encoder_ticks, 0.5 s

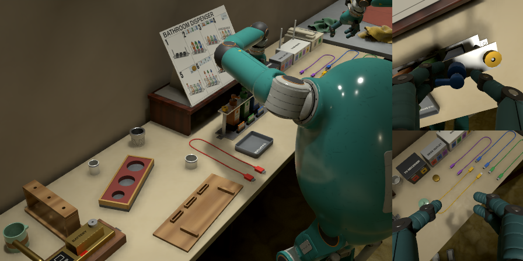R joints 137 92 -116 110 -98 62 -29, 559 -374 303, 55 -14 -82, -23 -97 0, 50, tips 0 -34 146, 12 33 147, -12 33 147. L joints 103 30 -76 64 -90 87 -29, 574 22 134, 2 0 -100, 9 -100 0, 40, tips 0 29 145, 12 -28 147, -12 -28 146. Torso joints 451. Base. Camera -830 900 969, 77 -34 -54, -40 -92 0
3610,3092,733,3297,938,2758,1714,50,0,-34,146,12,33,147,-12,33,147,3215,2385,1188,2781,1023,3038,1722,40,0,29,145,12,-28,147,-12,-28,146,451,0,0,2048

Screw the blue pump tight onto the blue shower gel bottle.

3610,3091,733,3297,938,2758,1714,50,0,-34,146,12,33,147,-12,33,147,3218,2380,1187,2768,1024,3043,2421,40,0,29,145,12,-28,147,-12,-28,146,451,0,0,2048
